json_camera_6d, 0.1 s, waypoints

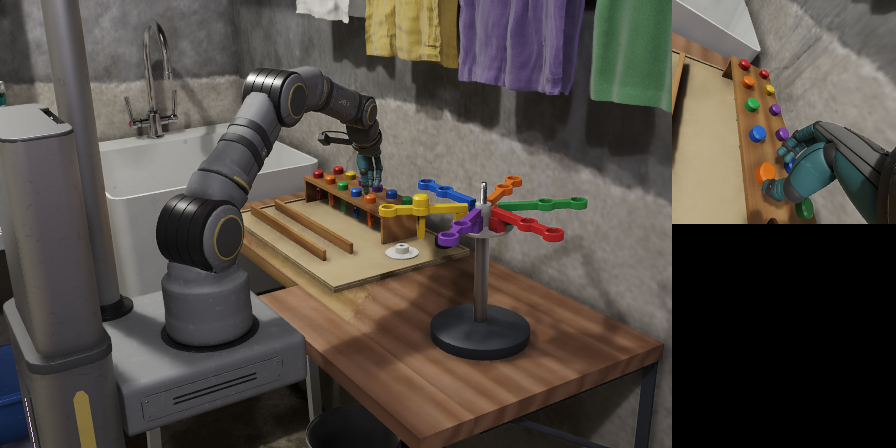R 73 -83 1729, 4 94 34, 34 -34 88, 33, tips 12 16 105, 18 62 105, 4 63 105. Base. Camera 632, -3 -94 -34
{"arm": {"position": [0.073, -0.083, 1.729], "rotation": [-0.941, -0.084, 0.329, 0.338, -0.335, 0.880], "gripper": 0.033, "thumb": [0.012, 0.016, 0.105], "index": [0.018, 0.062, 0.105], "middle": [0.004, 0.063, 0.105]}, "base": [0.000, 0.000, 0.000]}

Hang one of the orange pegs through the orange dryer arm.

{"arm": {"position": [0.073, -0.060, 1.737], "rotation": [-0.941, -0.084, 0.329, 0.338, -0.335, 0.880], "gripper": 0.034, "thumb": [0.012, 0.016, 0.105], "index": [0.018, 0.062, 0.105], "middle": [0.003, 0.063, 0.105]}, "base": [0.000, -0.001, 0.000]}
